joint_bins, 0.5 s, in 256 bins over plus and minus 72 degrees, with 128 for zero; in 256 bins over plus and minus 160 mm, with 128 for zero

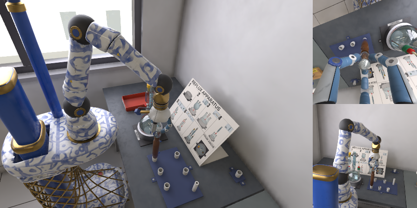R joints -11 10 -45 116 8 57 -82, 377 -187 242, 0 0 -100, 73 68 0, 25, tips 0 -22 146, 17 10 146, -18 10 146. Torso joints 532. Camera 138 -691 881, 30 69 -65, 94 -35 7

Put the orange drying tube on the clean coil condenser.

123 117 129 117 118 146 145 19 128 128 128 128 128 128 128 128 128 128
